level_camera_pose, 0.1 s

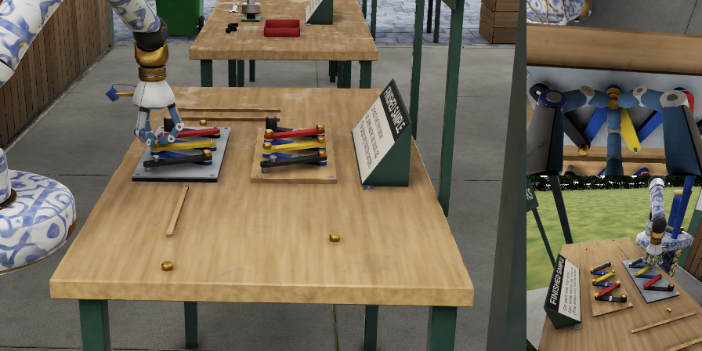R -241 591 1871, 0 100 0, 48 0 88, 13, tips 0 -15 132, 12 7 132, -13 7 132. Base. Camera 1491, 0 34 94, 100 0 0
R440648718500600500548500588013t500500500i500500500m500500500 B500500500

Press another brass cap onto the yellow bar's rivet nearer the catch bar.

R440648718500600500548500588000t500521482i474485473m525485475
